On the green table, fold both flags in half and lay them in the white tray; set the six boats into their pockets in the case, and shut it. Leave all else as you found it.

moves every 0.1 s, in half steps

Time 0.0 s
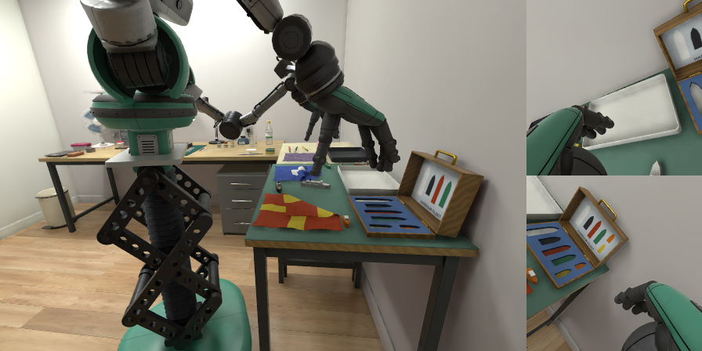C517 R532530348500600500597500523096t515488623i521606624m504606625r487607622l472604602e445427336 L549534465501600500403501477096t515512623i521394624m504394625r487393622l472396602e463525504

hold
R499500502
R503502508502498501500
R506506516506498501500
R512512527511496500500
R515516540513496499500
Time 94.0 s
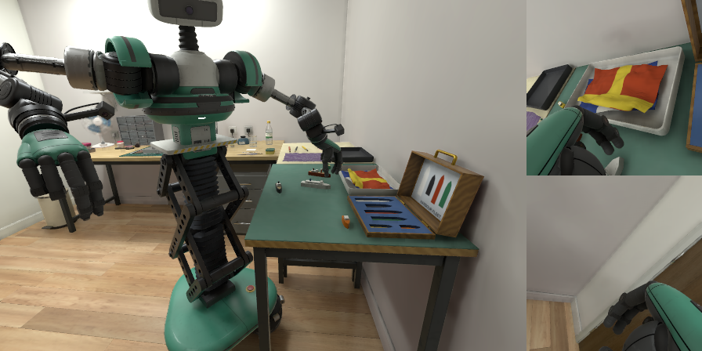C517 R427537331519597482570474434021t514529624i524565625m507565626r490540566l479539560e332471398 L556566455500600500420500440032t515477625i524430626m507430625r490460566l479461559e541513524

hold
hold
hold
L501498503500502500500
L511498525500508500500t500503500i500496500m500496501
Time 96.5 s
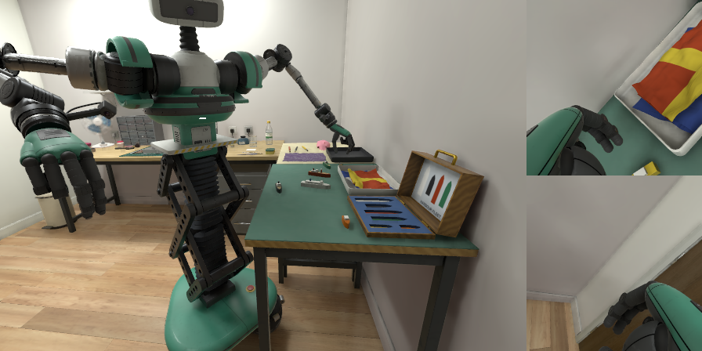C517 R427537331519597482570474434021t514529624i524565625m507565626r490540566l479539560e332471398 L592566536500600500408500540039t515480625i524426626m507426625r490460566l479461559e519454563

hold
L500500500
L500502500
L499512502
L497524501
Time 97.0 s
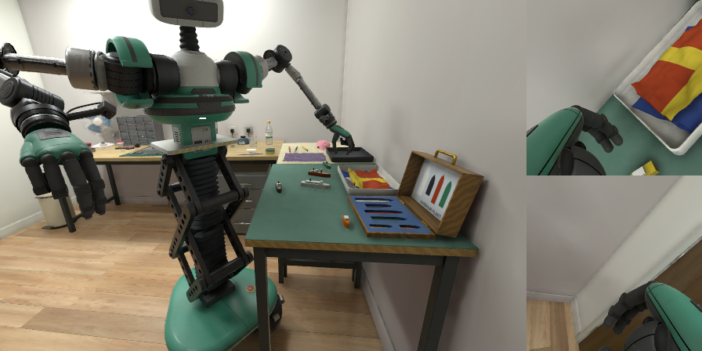C517 R427537331519597482570474434021t514529624i524565625m507565626r490540566l479539560e332471398 L592568536500600500408500540039t515480625i524426626m507426625r490460566l479461559e519455563

L495536502
L497542503
L497544501
L498542499
L498536499
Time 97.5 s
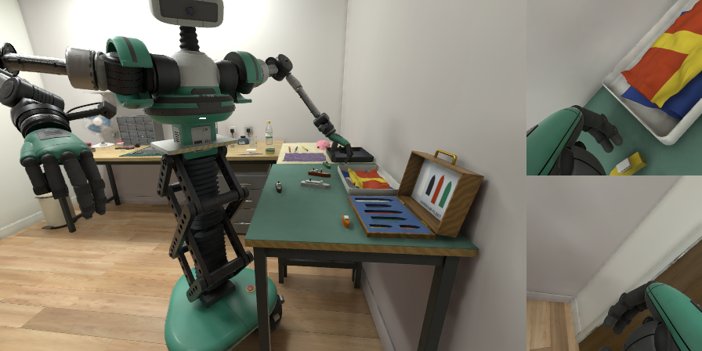C517 R427537331519597482570474434021t514529624i524565625m507565626r490540566l479539560e332471398 L591578536500600500408500540039t515480625i524426626m507426625r490460566l479461559e520464565

L500528500
L499520502
L500514500
hold
L499502502
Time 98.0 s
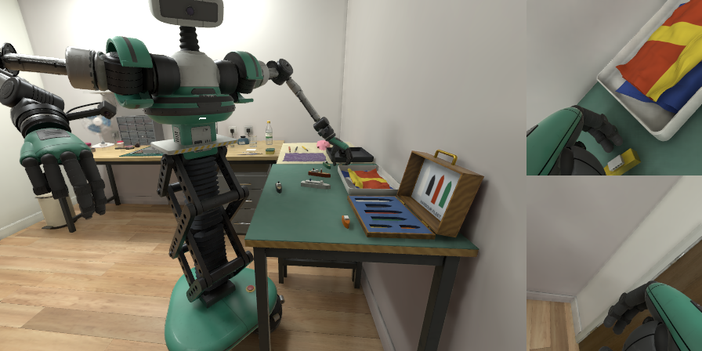C517 R427537331519597482570474434021t514529624i524565625m507565626r490540566l479539560e332471398 L592582536500600500408500540039t515480625i524426626m507426625r490460566l479461559e520469566

hold
hold
Lt500496499i500504499m500503500
Lt500494499i500507499m500505500
Lt500494500i500506500
Li500504500m500505500
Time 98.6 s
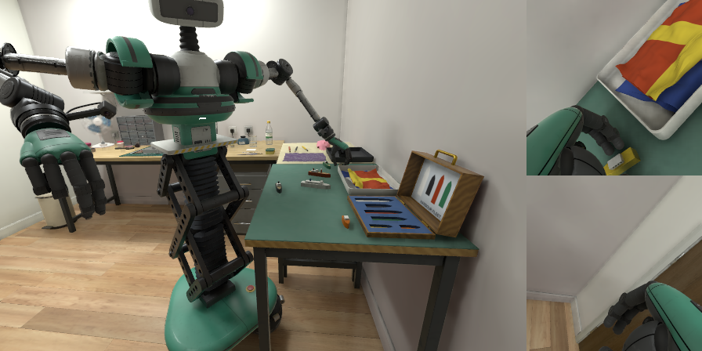C517 R427537331519597482570474434021t514529624i524565625m507565626r490540566l479539560e332471398 L591582536500600500408500540028t515474624i524432625m507431625r490460566l479461559e520469566

Lt500498500i500504500m500505500
Lt500496500i500505500m500505500
Li500505500m500505500
Lt499496500i500505500m500505500
Lt499496500i500505500m500505500
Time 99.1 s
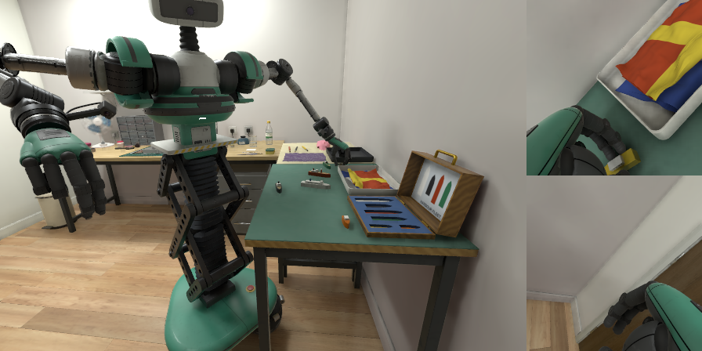C517 R427537331519597482570474434021t514529624i524565625m507565626r490540566l479539560e332471398 L591582536500600500408500540016t515470624i524439625m507438625r490460566l479461559e520469566

Lt500496500i500505500m500505500
Lt500496500i500505500m500505500
Lt500498499i499501499m500501499
Lt501492497i499503498m499503498r500499499l500500499
Lt502486495i498506497m499505497r500500497l500500497
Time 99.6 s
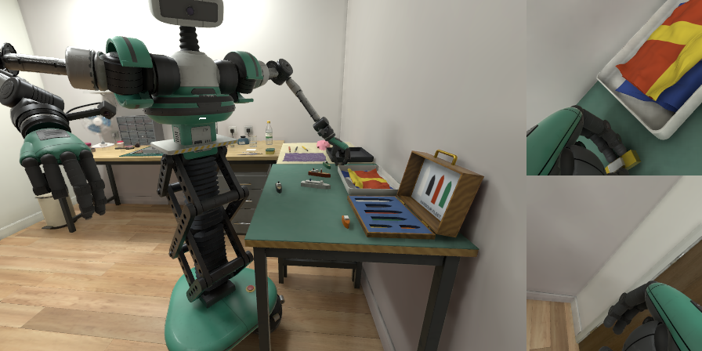C517 R427537331519597482570474434021t514529624i524565625m507565626r490540566l479539560e332471398 L591582537500600500408500540011t515468624i524441625m506441625r490460565l479461559e520469566

Lt502484495i499507498m499506497
Lt501486496r500500497
Lm500506497r500500497l501499498
Lr500500497l501499498
Lr500500497l501499498
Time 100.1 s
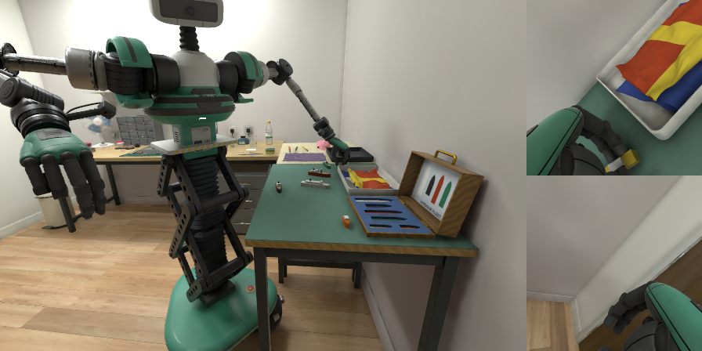C517 R427537331519597482570474434021t514529624i524565625m507565626r490540566l479539560e332471398 L591582536500600500408500540010t515466624i524442625m506441625r490460560l479460555e520469566

Lr500500497l500500498
hold
Lr500499497l500500498
hold
hold
Lr499499499l500499499
hold
hold
Lr500498499l500499499
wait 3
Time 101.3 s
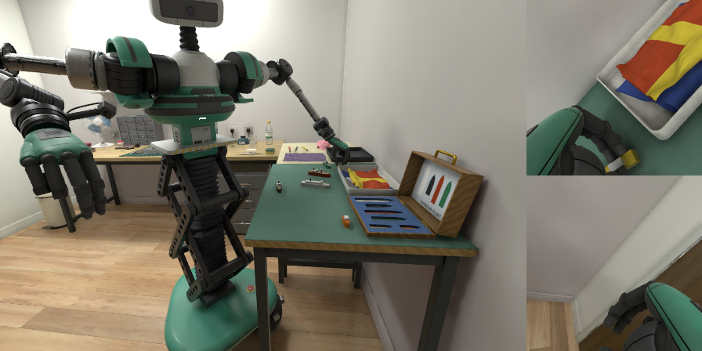C517 R427537331519597482570474434021t514529624i524565625m507565626r490540566l479539560e332471398 L591582536500600500408500540010t515466624i524442625m506441625r490457556l478458551e520469566

Le496506505
hold
Le497504503
Le497508503
L500498500
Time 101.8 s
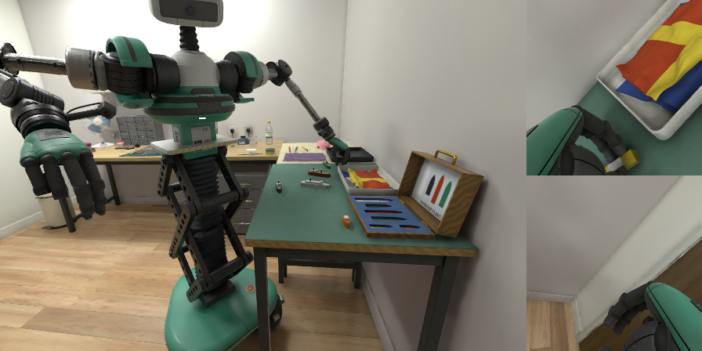C517 R427537331519597482570474434021t514529624i524565625m507565626r490540566l479539560e332471398 L591582536500600500408500540010t515466624i524442625m506441625r490457556l478458551e519470567

L500484500
L500466500
L501448498
L500438491
L497444472500506500500
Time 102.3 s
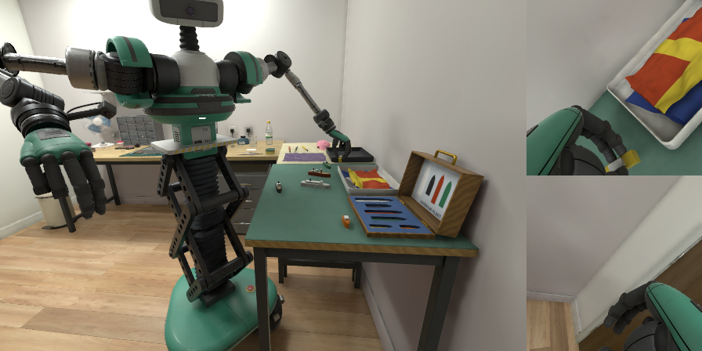C517 R427537331519597482570474434021t514529624i524565625m507565626r490540566l479539560e332471398 L591571536500600500408500540010t515466624i524442625m506442625r490457556l478458551e519461565

L495454452500512500500
L493472427499518502500
L491484406499524502500e518492484
L488496392500528500500e521508487
L486496382498530499500e526514485
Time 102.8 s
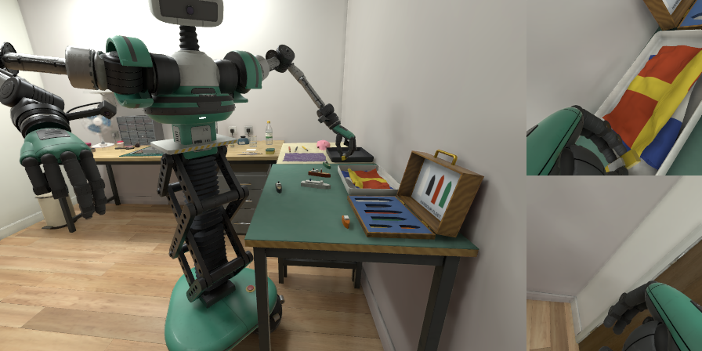C517 R427537331519597482570474434021t514529624i524565625m507565626r490540566l479539560e332471398 L589566514500600500418500557010t515466624i524442625m506442624r490457556l478458551e522455561

L484500382500528500500e534516478
L486496387500528500500e535516476
L486498387499528502500
L487498385497528501500
L487500385498528499500
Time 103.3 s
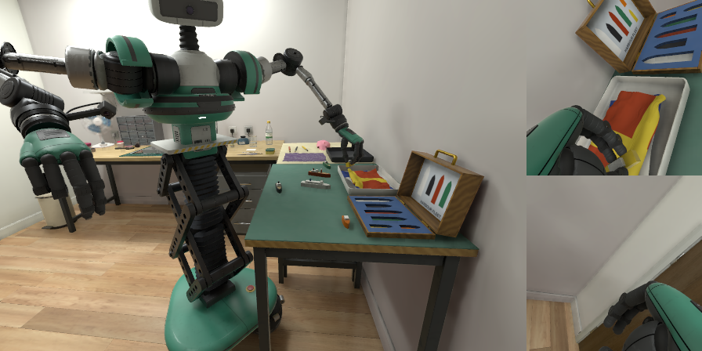C517 R427537331519597482570474434021t514529624i524565625m507565626r490540566l479539560e332471398 L585566484500600500435500576010t515466624i524442625m506442624r490457556l478458551e531460554

L487498385498528499500
L486496387500528500500
L486498387500530500500
L487498385498530499500
L485498384498528499500
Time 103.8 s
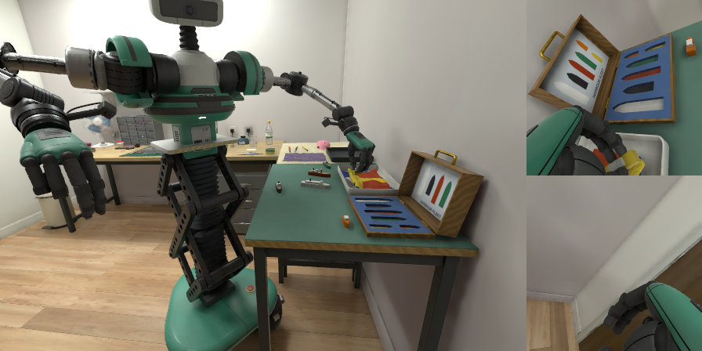C517 R427537331519597482570474434021t514529624i524565625m507565626r490540566l479539560e332471398 L581565455500600500457500590010t515466624i524442625m506442624r490457556l478458551e537484550

L486498387500528500500e513622440
L485498384500528500500e515604421
L485498384500528500500
L485498384498528499500
L484498386498528499500
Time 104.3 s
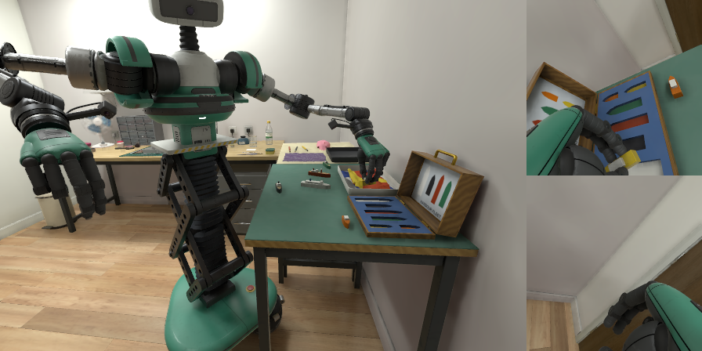C517 R427537331519597482570474434021t514529624i524565625m507565626r490540566l479539560e332471398 L577564425500600500480500598010t515466624i524442625m506442624r490457556l478458551e541510529

L484498386498528499500
L484496386500528500500
L484498386500528500500
L486500391498526499500t500486495i498507497m500505498
L487506400498524499500
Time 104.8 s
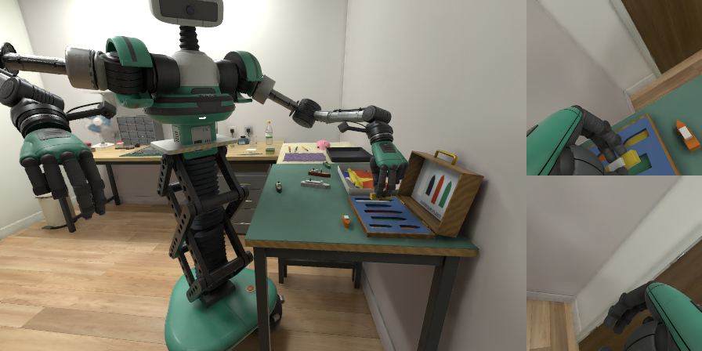C517 R427537331519597482570474434021t514529624i524565625m507565626r490540566l479539560e332471398 L573564397499600500505500600010t514466624i523442625m507441625r490457556l478458551e541516499

L491514422498520499500
L493526442498514499500
L498536471499508497500
L499540488
L501536498
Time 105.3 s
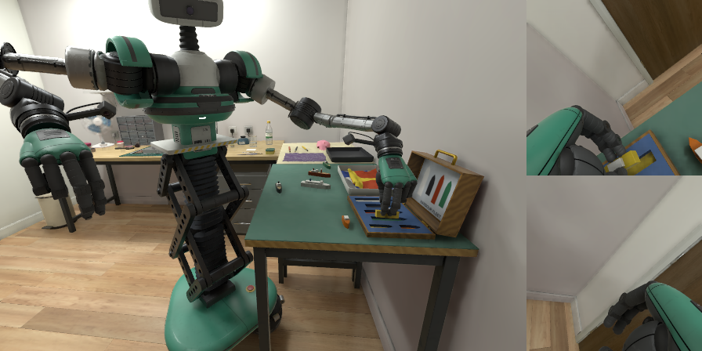C517 R427537331519597482570474434021t514529624i524565625m507565626r490540566l479539560e332471398 L572572386500600500515500599010t514466624i523442625m507441625r490457556l478458551e537516482

L500526500
L499514502500500500500
hold
Lt502487496m499506498
hold
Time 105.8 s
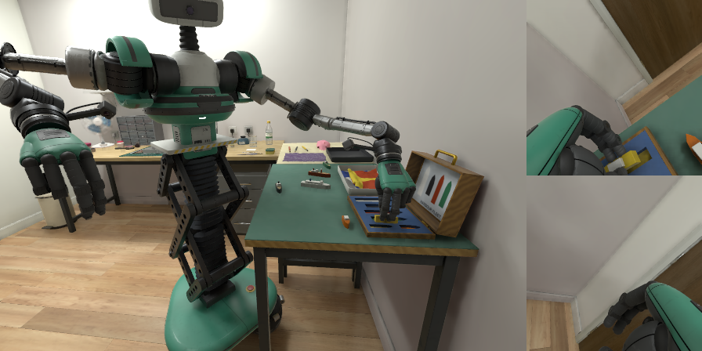C517 R427537331519597482570474434021t514529624i524565625m507565626r490540566l479539560e332471398 L572575386500600500515500599010t514466624i523442625m507441625r490457556l478458551e536516481

hold
hold
L495500496512494492500
L488500493525490483500
L481500489531490479500
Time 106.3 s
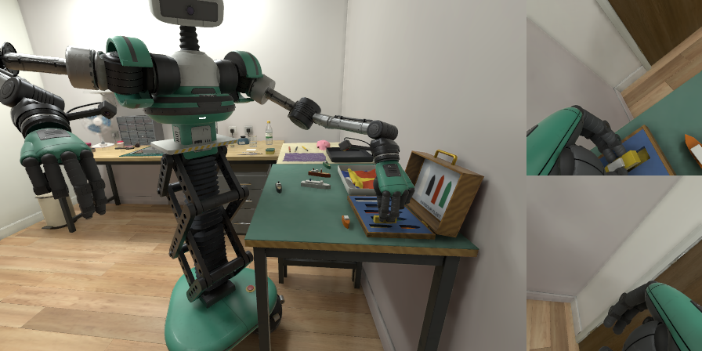C517 R427537331519597482570474434021t514529624i524565625m507565626r490540566l479539560e332471398 L571575386507599511510488599010t514466624i523442625m506441625r490457556l478458551e535515479

L482500492529492480500
L489502495519494486500
L498506499
L500510500502500496500
L498510499499500493500
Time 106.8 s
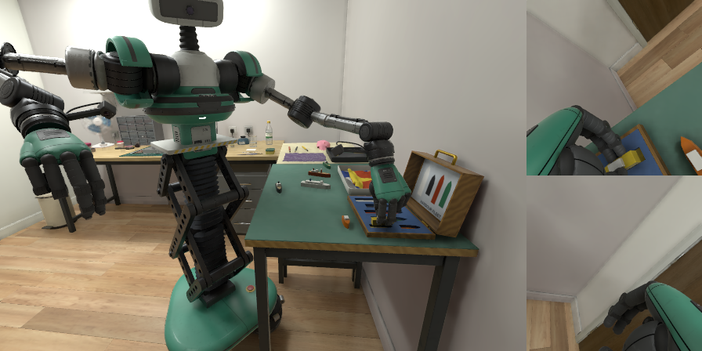C517 R427537331519597482570474434021t514529624i524565625m507565626r490540566l479539560e332471398 L569577385516596522505477597010t514466624i523442625m506441625r490457556l478458551e534514475

L496508498
L498510499
hold
L497504501
L499502502501500503500
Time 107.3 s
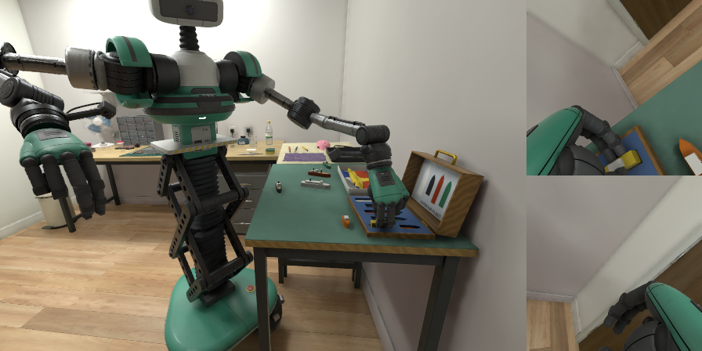C517 R427537331519597482570474434021t514529624i524565625m507565626r490540566l479539560e332471398 L569578385517596522504477597010t514466624i523442625m506441625r490457556l478458551e534515475

L499502502500500504500
L503500499500500509500
L504502500501500513500
L503500499501500513500t503487496i500506498m499507497
L503500499502500510500
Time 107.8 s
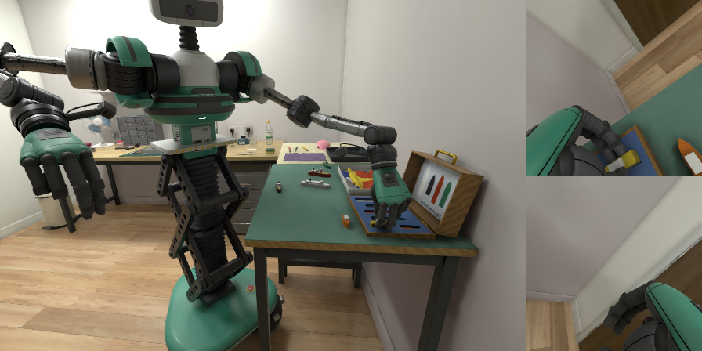C517 R427537331519597482570474434021t514529624i524565625m507565626r490540566l479539560e332471398 L569579385509597523506477597010t514466624i524442625m506442625r490457556l478458551e533513472

hold
L500498500
hold
hold
Lt501490497i499504499m500504498
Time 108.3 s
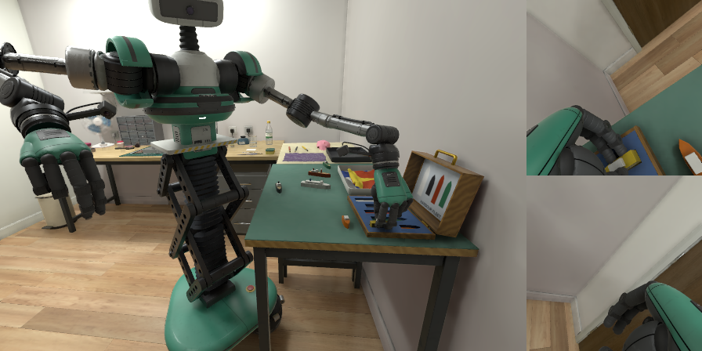C517 R427537331519597482570474434021t514529624i524565625m507565626r490540566l479539560e332471398 L569579385508597523507476597010t515467624i524442625m506442625r490457556l478458551e532512470

Lt500496499i500501499m500502499
Lt500501500i500499500m500499500
Lt500501500i500499500m500499500
Lt500502500i500498500m500498500
Lt500502500i500498500m500498500
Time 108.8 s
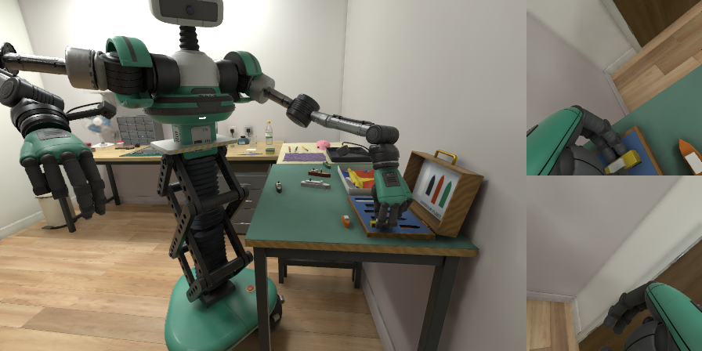C517 R427537331519597482570474434021t514529624i524565625m507565626r490540566l479539560e332471398 L569579385508597523507476597014t514469624i524440625m506440625r490457556l478458551e532512470

hold
Li500498500m500497500r500502504l500501503
Li500498500r500501504
Lt501500500r500502507l501502506
L500496500i499498500l500501503
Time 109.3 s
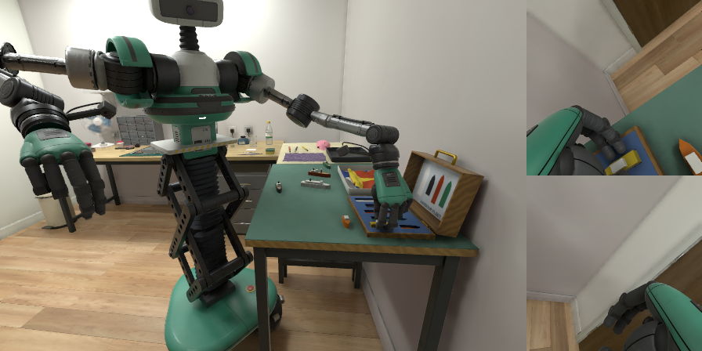C517 R427537331519597482570474434021t514529624i524565625m507565626r490540566l479539560e332471398 L569579385508597523507476597018t515470624i524437625m506436625r490459561l478460555e532512470

L500486500r500500504l500500503
L500476500m501500500r500500502l500500502
L500462500r500500502
L500452500
L500452500r500500502l500500501e517482512
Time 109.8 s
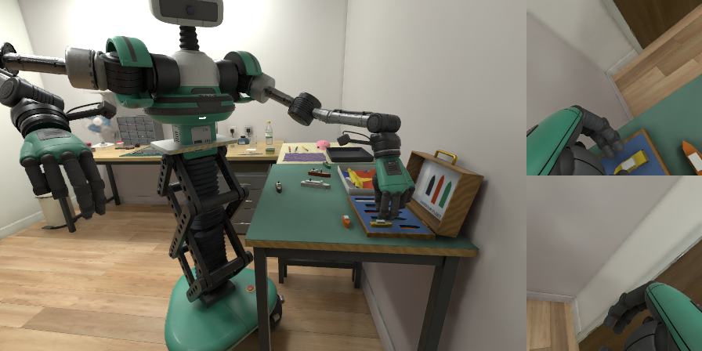C517 R427537331519597482570474434021t514529624i524565625m507565626r490540566l479539560e332471398 L569570385508597523507476597019t515470624i523436625m507436625r490459565l478460558e534511472

L500460500499500502500r500501501
L500476500
Ll501501501
hold
hold
L498514504490502498500t500503500i500497500m500497500
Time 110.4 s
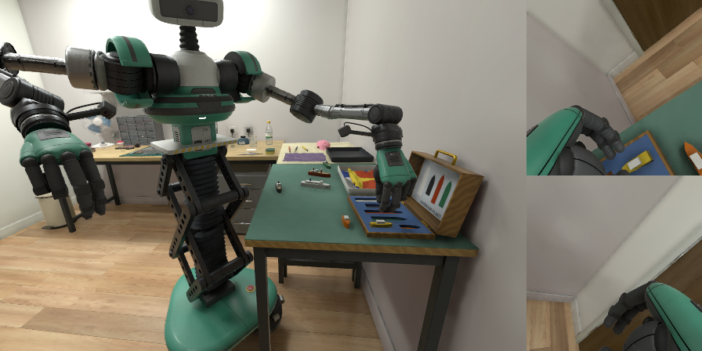C517 R427537331519597482570474434021t514529624i524565625m507565626r490540566l479539560e332471398 L569566385507597523507477597019t515470624i523436625m507436625r490460566l479461559e536509473

L499528506480502496500
L500540511473502492500
L500540509470502493500
L499538508476502494500
L498532504484502497500
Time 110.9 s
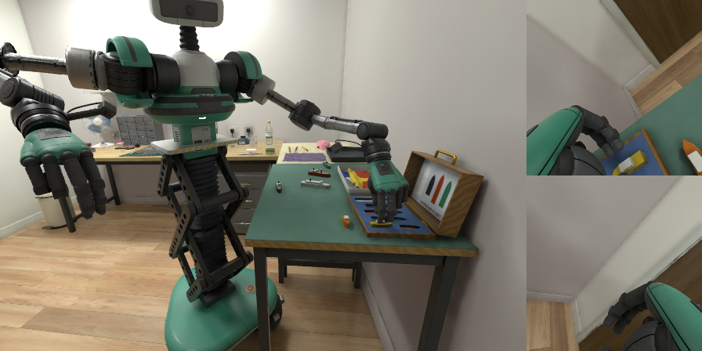C517 R427537331519597482570474434021t514529624i524565625m507565626r490540566l479539560e332471398 L569575386512599502508497600025t515473624i523433625m507434625r490460566l479461559e537518486

L499524502
L500518500
hold
L500502500
hold
hold
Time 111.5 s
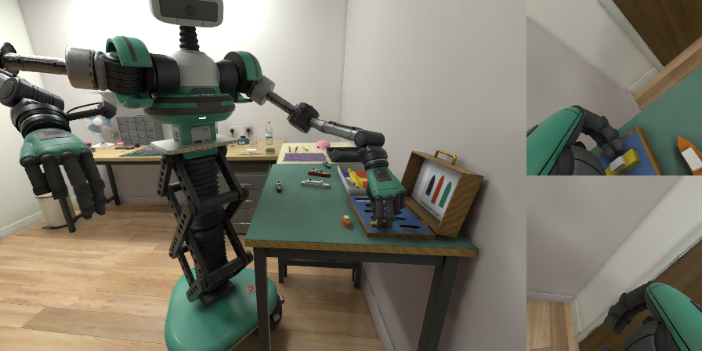C517 R427537331519597482570474434021t514529624i524565625m507565626r490540566l479539560e332471398 L569579386512599499508500600025t515473624i523433625m507434625r490460566l479461559e536520487

hold
Lt500498500i500501500m500503500
Lt500495500i500503500m500505500
hold
Lt500496500i500503500m500505500
Lt500497500i500503500m500505500
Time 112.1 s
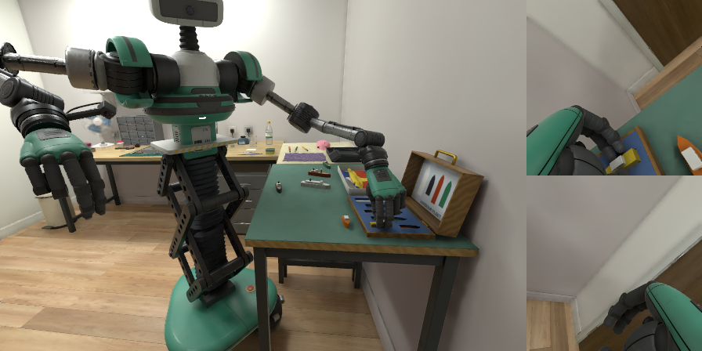C517 R427537331519597482570474434021t514529624i524565625m507565626r490540566l479539560e332471398 L569579386512599499508500600015t515468624i523437625m507439625r490460566l479461559e536520487

Lt500497500i500503500m500505500
Lt500497500i500503500m499500500
Lt500501500i500503500
Li500503500
Li500504501
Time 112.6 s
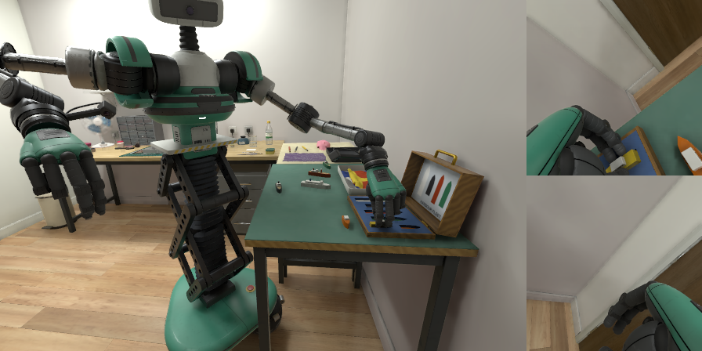C517 R427537331519597482570474434021t514529624i524565625m507565626r490540566l479539560e332471398 L569579386512599499509500600013t515468624i523441625m506440625r490460566l479461559e536520487

Li500504500
Lt500496499i500500499m500502499
Lt501490498i499502498m500504498r500499498l500500498
Lt501485495i499505497m500507497r500500497
Lt501488497m500505498l501500497
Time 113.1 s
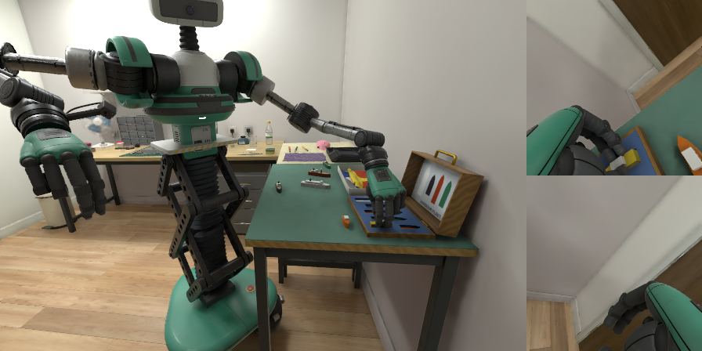C517 R427537331519597482570474434021t514529624i524565625m507565626r490540566l479539560e332471398 L569579386512599499508500600008t515465624i523441625m506442624r490460564l479461558e536520487

Lt500496499i500503499m500502499r500500497
Lr500500497l500500498
Lt501497499r500499498l500499498
Lm500501500
hold
L500500500
L500496500
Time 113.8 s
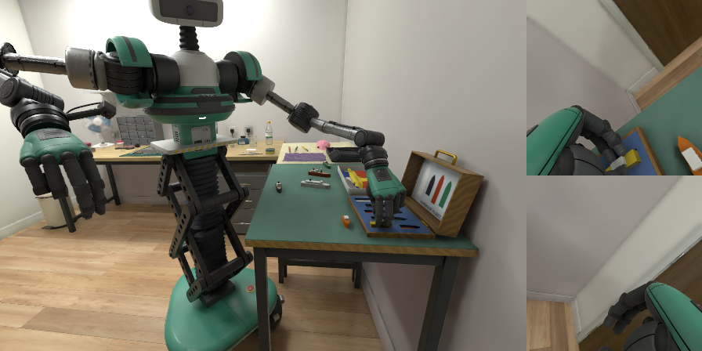C517 R427537331519597482570474434021t514529624i524565625m507565626r490540566l479539560e332471398 L569579386512599499508500600008t515465624i524442625m506443624r490459561l479460555e536520487

L500490500
L503484499500502504500
L503480499501504512500t500495499m500502500
L503480499504506517500t500494498i499503499m500502499
L503484499503508519500t500493498i499504499m500504498r499499499
